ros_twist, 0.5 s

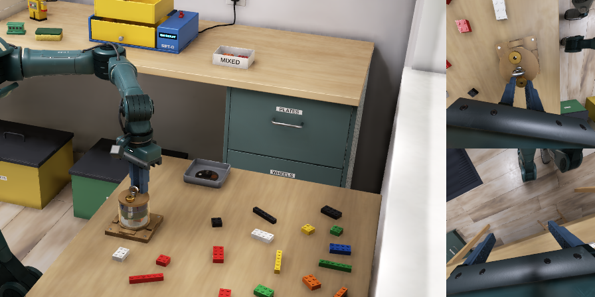R 341 -239 165, 0 0 -100, 0 100 0, 110. L 529 188 103, 1 1 -100, -96 28 0, 21. Base. Camera 1274 -1007 946, -36 81 -46, 90 43 5

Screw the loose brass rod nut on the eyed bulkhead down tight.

right_twist: {linear: {x: 0.000, y: 0.000, z: 0.000}, angular: {x: 0.00, y: 0.00, z: 0.00}}
right_gripper: {position: 0.110}
left_twist: {linear: {x: 0.000, y: 0.000, z: 0.000}, angular: {x: 0.00, y: 0.01, z: -0.06}}
left_gripper: {position: 0.036}
cmd_vel: {linear: {x: 0.000, y: 0.000}, angular: {z: 0.000}}
